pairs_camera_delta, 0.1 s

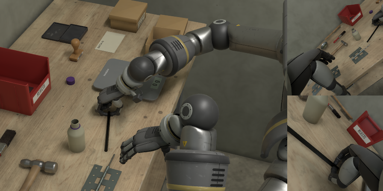R -108 63 1476, -2 76 65, -100 -3 0, 0, tips 15 30 90, 16 47 91, 5 37 59, -8 34 53, -18 33 48. L 11 139 1037, -3 76 65, 95 21 -21, 81, tips 13 10 103, 18 -89 104, 3 -90 105, -11 -90 102, -24 -88 86. Camera 1007, 3 -76 -65

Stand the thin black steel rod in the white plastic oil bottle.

R: position x=+0 y=-3 z=-3 rotation rx=+0.0 ry=+0.1 rz=-0.2 thumb thumb_x=+1 thumb_y=+4 thumb_z=-1 index index_x=+0 index_y=-3 index_z=-1 middle middle_x=+0 middle_y=+0 middle_z=-3 ring ring_x=+0 ring_y=+0 ring_z=-2 little little_x=+0 little_y=+0 little_z=-1 | L: position x=+0 y=+0 z=+0
